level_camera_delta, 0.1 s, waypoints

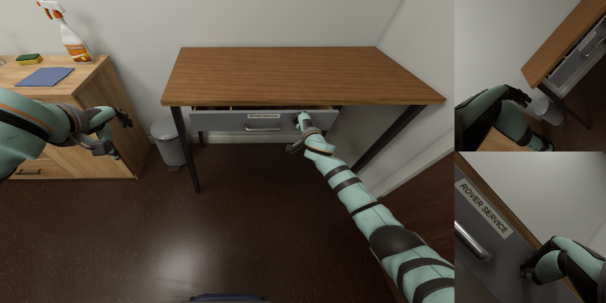R 275 475 552, 0 67 74, -1 -74 67, 0, tips 11 34 104, 18 40 105, 4 40 104. L -236 290 277, 0 98 18, 0 18 -98, 72, tips 13 3 105, 18 -82 105, 3 -81 105. Base. Head 0 36. Camera 531, 0 77 64, 100 0 0

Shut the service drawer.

R500500516500501500500t501505499i500501500m500502501 L500500500500501500501t499501500i500499500m500499500 B499500501 E499500
